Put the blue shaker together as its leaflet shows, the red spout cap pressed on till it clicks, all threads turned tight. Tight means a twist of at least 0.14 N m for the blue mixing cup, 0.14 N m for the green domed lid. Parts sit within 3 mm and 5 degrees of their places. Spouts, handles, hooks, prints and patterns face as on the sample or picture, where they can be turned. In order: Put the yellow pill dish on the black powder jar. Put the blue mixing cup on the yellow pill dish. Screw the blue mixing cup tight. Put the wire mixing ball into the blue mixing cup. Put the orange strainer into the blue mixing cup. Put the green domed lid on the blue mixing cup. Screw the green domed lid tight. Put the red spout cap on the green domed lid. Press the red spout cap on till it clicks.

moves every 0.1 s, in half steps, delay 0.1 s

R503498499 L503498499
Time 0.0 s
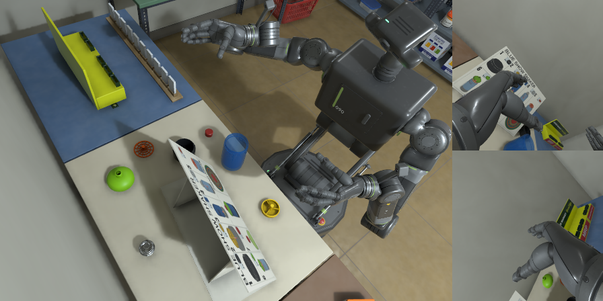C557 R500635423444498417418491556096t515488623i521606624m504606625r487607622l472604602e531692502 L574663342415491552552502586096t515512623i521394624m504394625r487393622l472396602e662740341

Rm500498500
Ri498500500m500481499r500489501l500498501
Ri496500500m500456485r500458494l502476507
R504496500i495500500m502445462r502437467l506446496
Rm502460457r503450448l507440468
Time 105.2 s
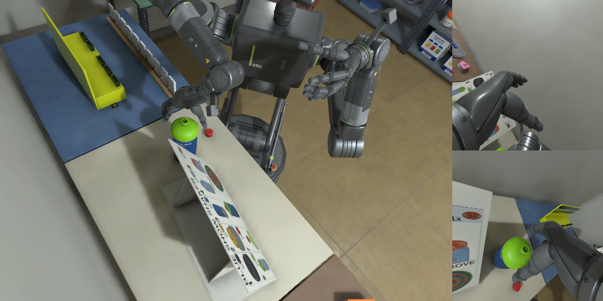C557 R490684394500600499400500505096t515487623i524606624m507607626r490540564l479539559e470612450 L555606376400491496496502600096t515512623i521394624m504394625r487393622l472396602e615686384

R499476502500382500500e398556560
R497486501499382502500
R499492502499386502500
R500498504499398502500
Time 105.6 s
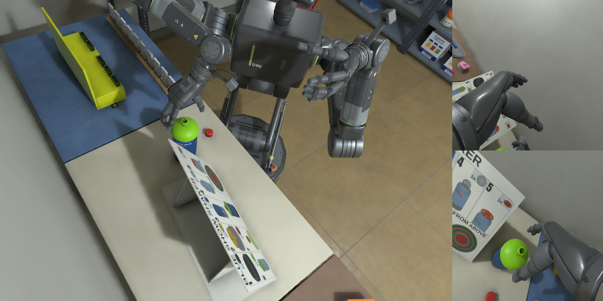C557 R490681394500600499430500428096t515487623i524606624m507607626r490540566l479539559e448623465 L555606376400491496496502600096t515512623i521394624m504394625r487393622l472396602e615686384

R501498503499418502500
R501498503499450502500e470532534
R502500501500478500500
hold
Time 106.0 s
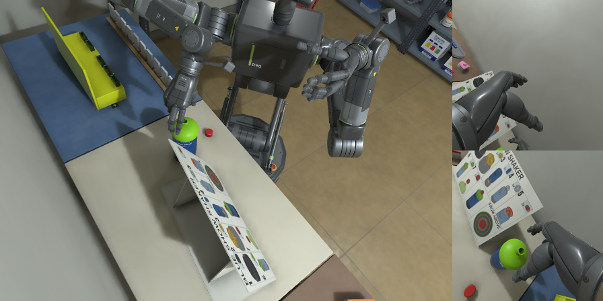C557 R490681395499600499462499408096t515487623i524606624m507607626r490540566l479539559e441630471 L555606376400491496496502600096t515512623i521394624m504394625r487393622l472396602e615686384

hold
R501498503500500500500
hold
hold
R502498501
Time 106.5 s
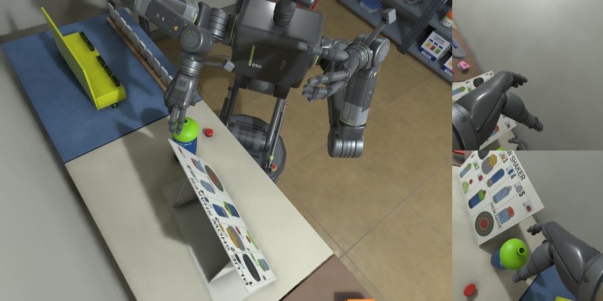C557 R490681395500600499463499407096t515487623i524606624m507607626r490540566l479539559e440631472 L555606376400491496496502600096t515512623i521394624m504394625r487393622l472396602e615686384

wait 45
Lm500502500
Li498500500m500519499r500511501l500502501
Li496500500m500544485r500542494l502524507
Li495500500m502555462r502563467l506554496
Lm502540457r503550448l507560468
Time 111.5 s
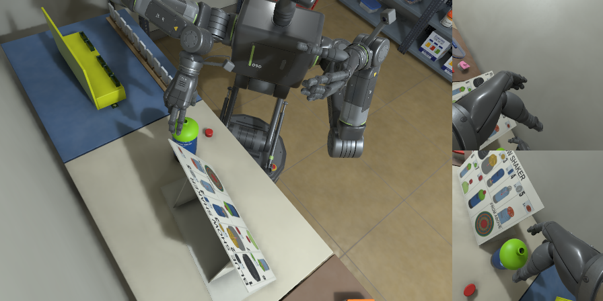C557 R490681395500600499463499407096t515487623i524606624m507607626r490540566l479539559e441631472 L555606376400491496496502600091t515512623i519394624m504417622r487411622l472403606e615686384

Li498500500m502517470l505537455
Ll501510465
Lm500501494l500500486
Lm500500495r500499495l500499494
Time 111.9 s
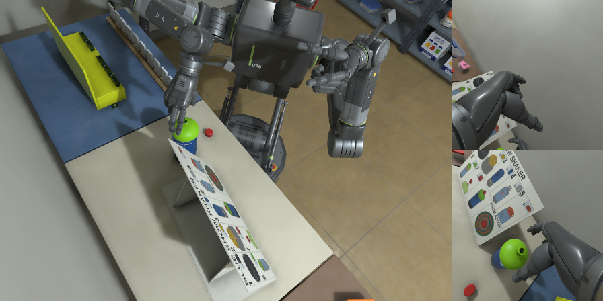C557 R490681395500600499463499407096t515487623i524606624m507607626r490540566l479539559e441631472 L555606376400491496496502600071t515512623i515395624m506457579r490461571l479462566e615686384

hold
R499492504 L500504504t500497501i500503501
R492470510 L493526512500502496500t500491502i500508502
R481442516e488512519 L483552521500506489500t500489501i500511501
